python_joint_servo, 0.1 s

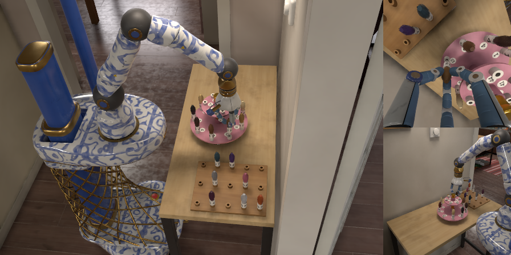R joints 5 23 12 111 -6 47 -102, 483 37 953, 1 0 -100, -37 93 0, 14, tips 0 -16 146, 12 7 146, -13 7 146. Torso joints 540. Base. Camera 601 -1028 2070, -16 67 -73, 99 15 -9
arm.servo_j([0.093, 0.396, 0.214, 1.931, -0.109, 0.818, -1.774])
arm.gripper.move(0.014)
arm.move_thumb(0.000, -0.016, 0.146)
arm.move_index(0.012, 0.007, 0.146)
arm.move_middle(-0.013, 0.007, 0.146)
torso.move(0.540)
base.move(0.000, 0.000, 0.000)

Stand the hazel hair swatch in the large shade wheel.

arm.servo_j([0.091, 0.401, 0.211, 1.942, -0.115, 0.800, -1.770])
arm.gripper.move(0.000)
arm.move_thumb(0.000, -0.008, 0.142)
arm.move_index(0.002, 0.001, 0.141)
arm.move_middle(-0.004, 0.001, 0.141)
